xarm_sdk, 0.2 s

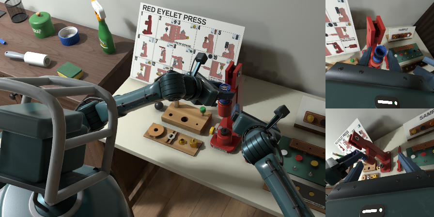R 570 -96 1048, 74 48 -47, 30 -86 -41, 100. L 611 32 1049, 79 -21 -57, -26 -97 0, 44. Base. Camera -99 -454 1877, 48 51 -72, 65 -75 -10
right.set_servo_cartesian([569.9, -95.8, 1048.3, -139.2, -51.5, -14.7])
right.set_gripper_position(773)
left.set_servo_cartesian([610.8, 32.5, 1048.8, 179.9, -55.2, -14.9])
left.set_gripper_position(341)
base.move(0.0, 0.0, 0.0)

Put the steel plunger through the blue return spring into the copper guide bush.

right.set_servo_cartesian([569.9, -95.8, 1048.4, -139.2, -51.5, -14.7])
left.set_servo_cartesian([609.1, 33.2, 1050.8, 179.8, -55.2, -14.9])
left.set_gripper_position(348)
base.move(0.1, 0.0, 0.0)
